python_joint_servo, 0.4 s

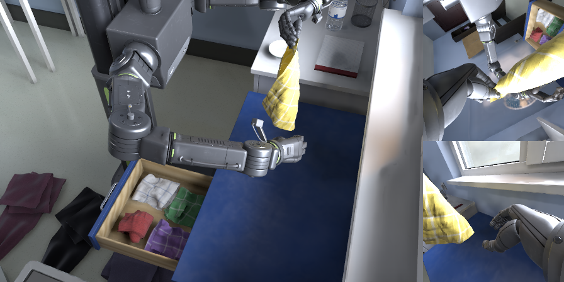R joints -55 116 45 89 164 -46 -13, 542 -252 350, -23 73 -64, 95 31 0, 34, tips 12 16 104, 17 63 105, 4 63 105, -11 63 102, -23 65 91. L joints 88 17 -53 75 136 -73 -125, 502 -88 538, 30 -90 -31, 95 31 -1, 0, tips 11 -35 106, 17 -42 105, 3 -40 106, -10 -38 102, -23 -40 91. Torso joints 567. Base. Camera 606 -992 1217, -23 60 -77, 95 32 -3
right.servo_j([-0.953, 2.032, 0.785, 1.549, 2.856, -0.805, -0.224])
right.gripper.move(0.034)
right.move_thumb(0.012, 0.016, 0.104)
right.move_index(0.017, 0.063, 0.105)
right.move_middle(0.004, 0.063, 0.105)
right.move_ring(-0.011, 0.063, 0.102)
right.move_little(-0.023, 0.065, 0.091)
left.servo_j([1.544, 0.294, -0.923, 1.302, 2.366, -1.267, -2.186])
left.gripper.move(0.000)
left.move_thumb(0.011, -0.035, 0.106)
left.move_index(0.017, -0.042, 0.105)
left.move_middle(0.003, -0.040, 0.106)
left.move_ring(-0.010, -0.038, 0.102)
left.move_little(-0.023, -0.040, 0.091)
torso.move(0.567)
base.move(0.000, 0.000, 0.000)

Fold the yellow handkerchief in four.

right.gripper.move(0.035)
right.move_thumb(0.012, 0.016, 0.105)
right.move_middle(0.004, 0.062, 0.105)
right.move_ring(-0.010, 0.062, 0.102)
left.move_thumb(0.015, -0.061, 0.095)
left.move_index(0.016, -0.029, 0.100)
left.move_middle(0.004, -0.032, 0.102)
